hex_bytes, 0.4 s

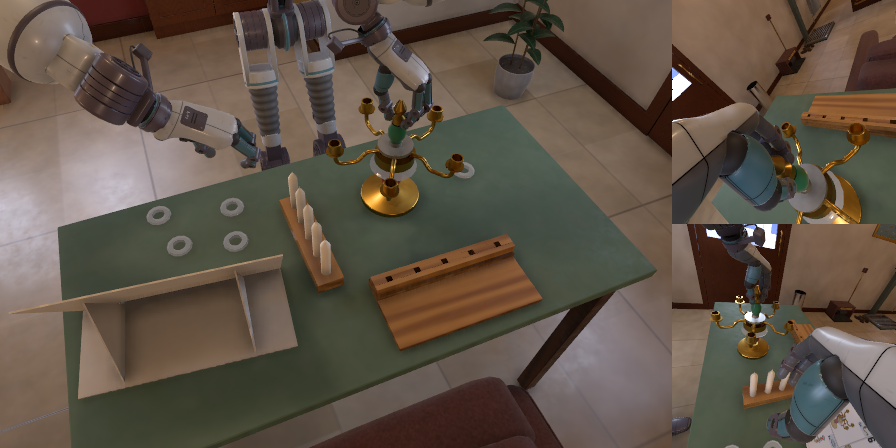R -210 676 702, 7 94 33, 98 -1 -19, 53, tips 22 21 153, 34 94 155, 9 95 155. L 133 690 829, 1 100 0, -93 0 38, 17, tips 21 -36 153, 34 -75 154, 9 -73 153. Base. Camera 941, 0 79 62, 100 0 0

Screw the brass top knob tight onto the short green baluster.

8008008008008008008C28008008008008008008008008008008048007F17FDDD8FDF80A78E7C27FB8367D97FE8337DD800800800
